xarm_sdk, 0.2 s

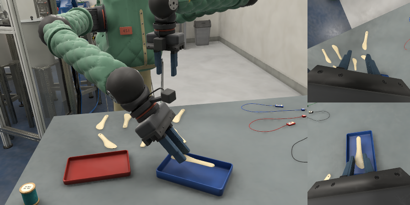R 1153 -82 52, 37 52 -77, 82 -58 0, 25. L 853 -27 161, 0 1 -100, 70 71 0, 42. Camera 1679 -265 430, -89 21 -40, 25 97 -5
right.set_servo_cartesian([1153.1, -82.1, 51.6, -179.9, -39.8, 54.9])
right.set_gripper_position(192)
left.set_servo_cartesian([853.5, -26.6, 161.1, 179.8, -0.3, 135.2])
left.set_gripper_position(327)

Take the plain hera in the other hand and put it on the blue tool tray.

right.set_servo_cartesian([1153.9, -82.3, 37.9, -179.9, -39.0, 54.9])
right.set_gripper_position(0)
left.set_servo_cartesian([853.5, -26.7, 161.1, 179.8, -0.3, 135.2])
